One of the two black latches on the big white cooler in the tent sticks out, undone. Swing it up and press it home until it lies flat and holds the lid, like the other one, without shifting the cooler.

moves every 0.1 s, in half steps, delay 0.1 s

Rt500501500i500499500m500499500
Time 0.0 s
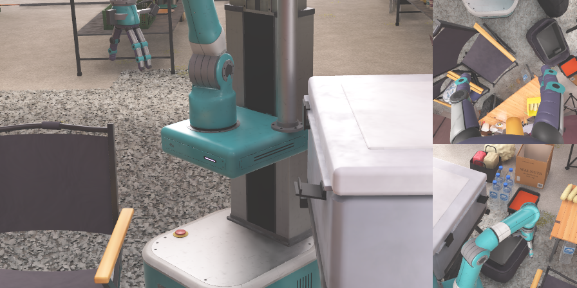C520 R446590643500600500567500426106t500437622i510562623m490562623e480544699

R507504493500504496500t500509500i500491500m500491500
R516510477501508490500t500512500i500488500m500488500
R528516462502512482500t500511500i500489500m500489500
R539520449504518476500t500509499i500490499m500490499
R546524442505520472500t500507499i500490499m500490499
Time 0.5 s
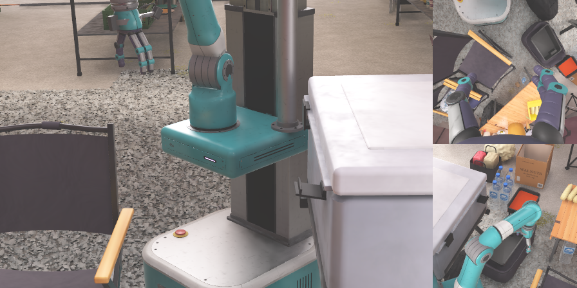C520 R450593638509600501561495421087t500448623i510550624m490550624e478546695

R550528436503522468500t500506500i500489500m500489500
R550528436503524468500t500506500i500488500m500488500
R550528436503524468500t500507500i500488500m500488500
R550528434503524468500t500507500i500494500m500494500
R550528434503524468500t500508500i500495500m500495500
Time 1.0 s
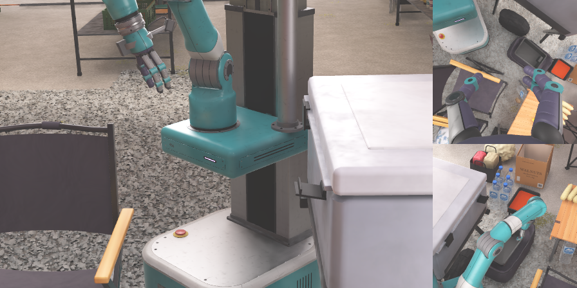C520 R463599622534594501543485411064t500457622i510536623m490536623e473553681

R550530436503524468500t500508500i500497500m500497500
R550530436501524468500t500504500i500499500m500499500
R550528434501524468500t500507499i500491499m500491499
R550528436503524468500t500503500i500498500m500498500
R550528436503524468500t500510499i500493499m500493499
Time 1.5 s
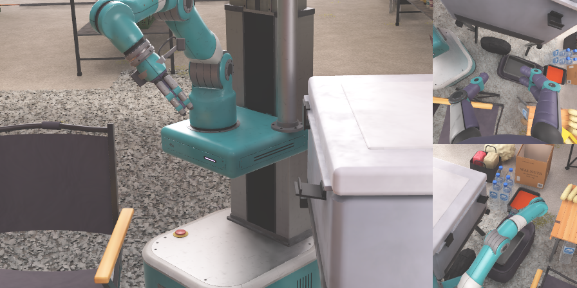C520 R479608603561579493515480403047t500467622i510528623m490528623e470563669

R550528434501524468500t500501500i500502500m500502500
R550530434501524468500
R550530436503524468500
R550530436503524468500
R550530436503526468500
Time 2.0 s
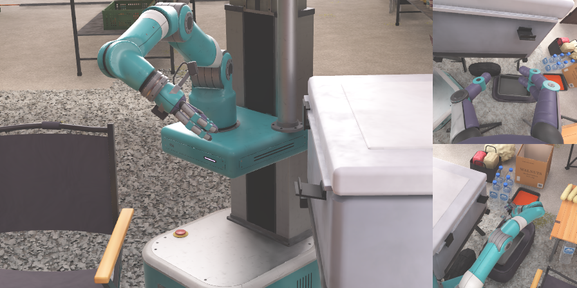C520 R493615586578559481489483402045t500470622i510529623m490529623e470573659

R552530435503526468500
R552530435503526468500
R550528438503524470500
R546526442503522472500
R539522449502520476500
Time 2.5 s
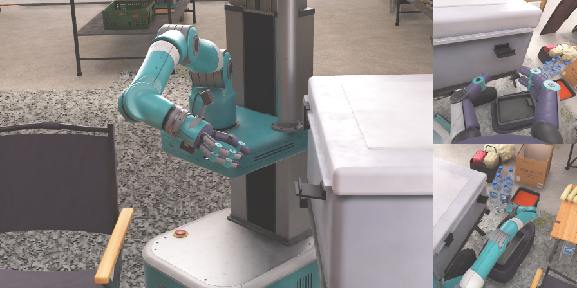C520 R508623569586537465465494407045t500470622i510529623m490529623e474585651

R530518461500516480500
R518512476499512488500
R509506487501506494500
hold
R500500498
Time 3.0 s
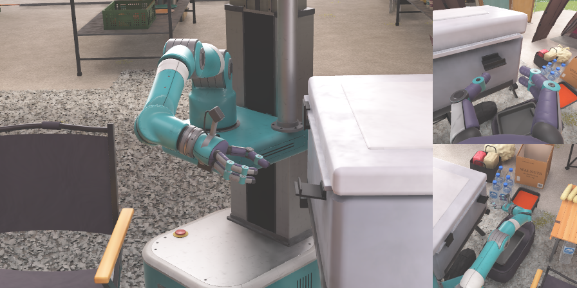C520 R513626561586526457455500411045t500470622i510529623m490529623e477592648

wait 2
R506510501t500505500i500495500m500495500
R514524501
R524540500
R530550501t500505500i500495500m500495500
R536554501t500504500i500496500m500496500
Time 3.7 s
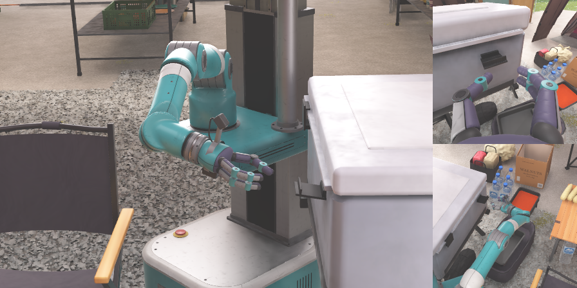C520 R516631561586526457455500411037t500474622i510525623m490525623e478594647

R540550502t500505500i500496500m500496500
R544538500t500504500i500496500m500496500
R546522498t500504500i500496500m500496500
R540506498t500504500i500496500m500496500
R532492499t500504500i500496500m500496500
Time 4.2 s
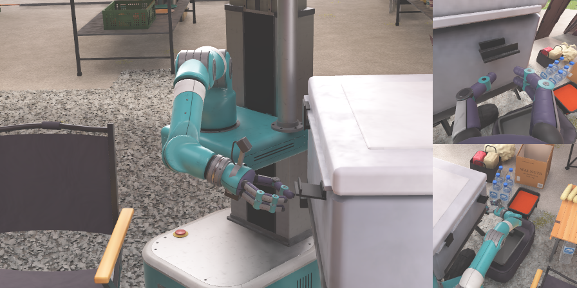C520 R528642561586526457455500411026t500480622i510520623m490520623e484598645

R520478500t500504500i500496500m500496500
R510470499t500504500i500496500m500496500
R502462500t500504500i500496500m500496500
R500458500t500504500i500496500m500496500
R504458500t500504500i500496500m500496500
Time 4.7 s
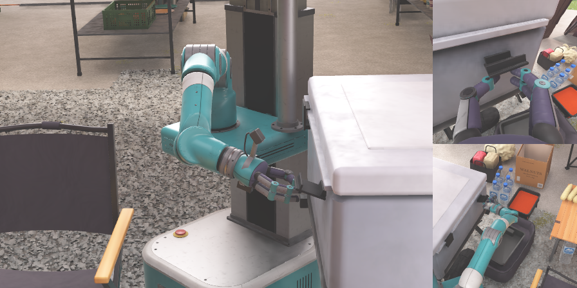C520 R532637561586526457455500411016t500485622i510515623m490515623e487594646

R510460501t500504500i500495500m500496500
R516464500t500504500i500495500m500496500
R518470500t500504500i500495500m500496500
R520476500t500504500i500495500m500496500
R518484500t500504500i500495500m500496500
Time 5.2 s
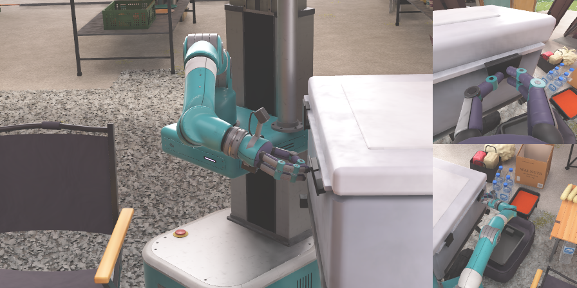C520 R535626561586526457455500411003t500492622i510509623m490509623e488589647

R518492498t500503501i500496500m500496500
R522494498t500502499i500496498m500496498
R522496500t500514492i500486493m500487493
R522498500t500523483i500478487m500479487
R520500500t500525481i500475486m500477487
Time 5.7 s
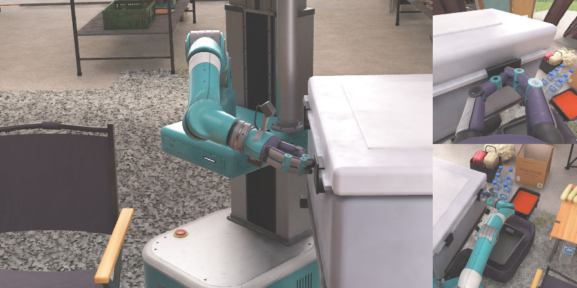C520 R538624561586526456454501411000t500499620i510505622m490504622e490588648

R520498502t500520484m500480488
R520498504t500515488m500486492
Rt500512490m500490494
R522498504
R524498504t500510493i500478490m500492496
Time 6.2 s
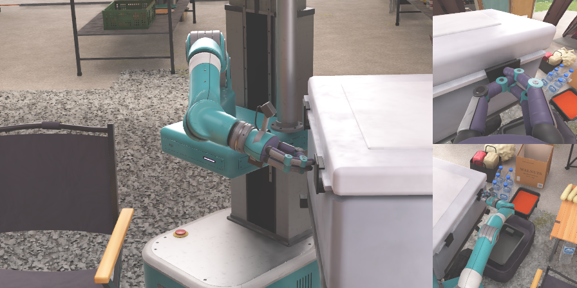C520 R538624560586526456454501411000t500510614i510504621m490493617e490588648

R528498505t500494505i500491499m500503504
Rt500491506i500494500m500505504
R530498503t500489506i500497501m500507504
Rt500488506i500498502m500507503
Rm500507503
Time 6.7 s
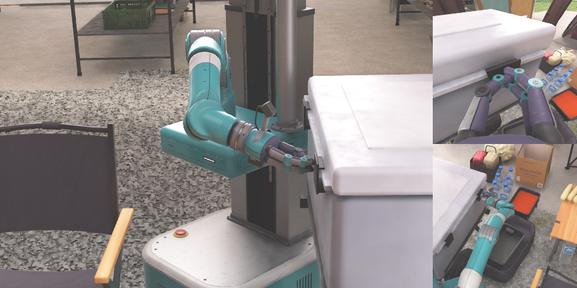C520 R538624561586526455454501411000t500507617i510505622m490496621e490587648

Ri500499502
hold
Rm500507503
Rt500489505
hold
Rm500507503
Rt500489505i500500502
hold
Rt500489505
Rm500508504
R514498501t500489505
R492498503t500490504
R466496503i500499502m500508504
R440494502
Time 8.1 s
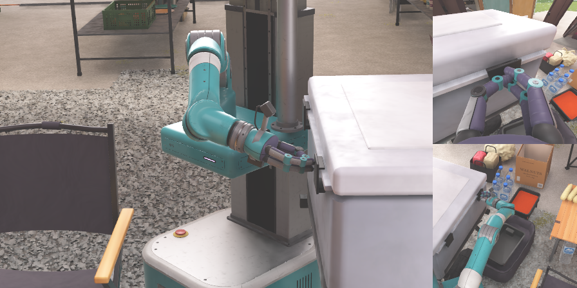C520 R537624561586526456455501411000t500505616i510505623m490495621e490587648

R419490502t500484507i500509504m500517507
R413486502t500461511i500534507m500538511
R421484503t500438507i500552504m500565506
R438484502t500442503i500551497m500562502
R460486502t500463495i500535493m500540493
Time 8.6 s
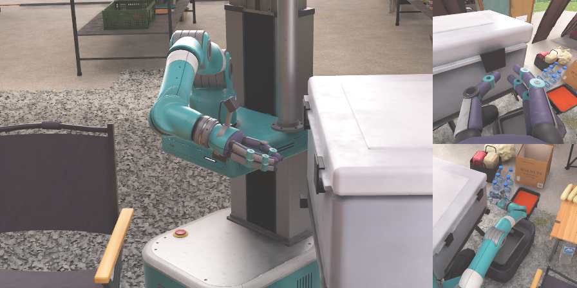C520 R519621562586526456455500411038t500474627i510530631m490523631e480588649

R478492502t500481494m500518493
Rt500491497m500510495
R498498500t500496499i500503498m500508496
R502498500t500499500m500506497
R502500500
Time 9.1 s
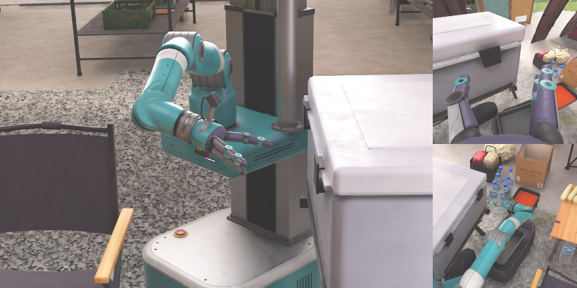C520 R512619562586526457455500411106t500436621i510563624m490558626e477588649

hold
Rm500504498
Rt500501501
hold
Ri500499500
Rm500504497
Rm500504497
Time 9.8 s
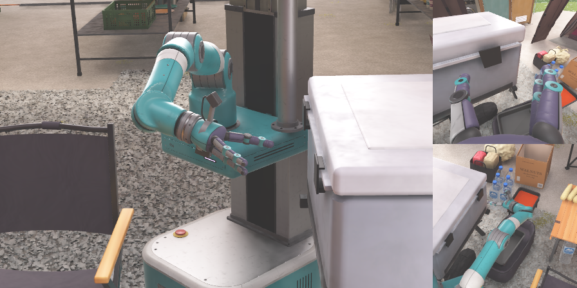C520 R513619562586526457455500411106t500436622i510563623m490559626e477588649

Rm500504497
Rm500504497
Rm500504497
Rm500504497
Rm500504497
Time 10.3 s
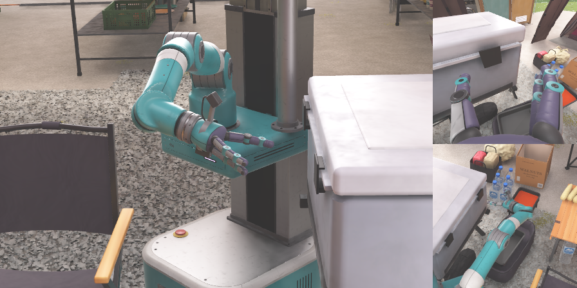C520 R513619562586526457455500411106t500436622i510562624m490559626e477588649

Rm500504497
Rm500504497
Rm500504497
Rm500504497
Rm500504497
Rm500504497
Rm500504497
Rm500504497
Rm500504497
Rm500504497
Rm500504497
Rm500504497
Rm500504497
Rm500504497
Rm500504497
Rm500504497
Rm500505497
Rm500505497
Rm500505497
Rm500504497
Rm500504497
Rm500504497
Rm500504497
Rm500505497
Rm500505497
Rm500505497
Rm500504497
Rm500504497
Rm500504497
Rm500504497
Rm500504497
Rm500505497
Rm500505497
Rm500505497
Rm500504497
Rm500504497
Rm500504497
Rm500504497
Rm500504497
Rm500505497
Rm500505497
Rm500505497
Rm500504497
Rm500504497
Rm500504497
Rm500504497
Rm500505497
Rm500505497
Rm500505497
Rm500504497
Rm500504497
Rm500504497
Rm500504497
Rm500504497
Rm500505497
Rm500505497
Rm500505497
Rm500504497
Rm500504497
Rm500504497
Rm500504497
Rm500504497
Rm500505497
Rm500505497
Rm500505497
Rm500504497
Rm500504497
Rm500504497
Rm500504497
Rm500505497
Rm500505497
Rm500505497
Rm500504497
Rm500504497
Rm500504497
Rm500504497
Rm500504497
Rm500504497
Rm500505497
Rm500505497
Rm500505497
Rm500504497
Rm500504497
Rm500504497
Rm500504497
Rm500505497
Rm500505497
Rm500505497
Rm500504497
Rm500504497
Rm500504497
Rm500504497
Rm500504497
Rm500505497
Rm500505497
Rm500505497
Rm500504497
Rm500504497
Rm500504497
Rm500504497
Rm500505497
Rm500505497
Rm500505497
Rm500504497
Rm500504497
Rm500504497
Rm500504497
Rm500504497
Rm500505497
Rm500505497
Rm500505497
Rm500504497
Rm500504497
Rm500504497
Rm500504497
Rm500504497
Rm500505497
Rm500505497
Rm500505497
Rm500504497
Rm500504497
Rm500504497
Rm500504497
Rm500504497
Rm500505497
Rm500505497
Rm500505497
Rm500504497
Rm500504497
Rm500504497
Rm500504497
Rm500505497
Rm500505497
Rm500505497
Rm500504497
Rm500504497
Rm500504497
Rm500504497
Rm500504497
Rm500505497
done
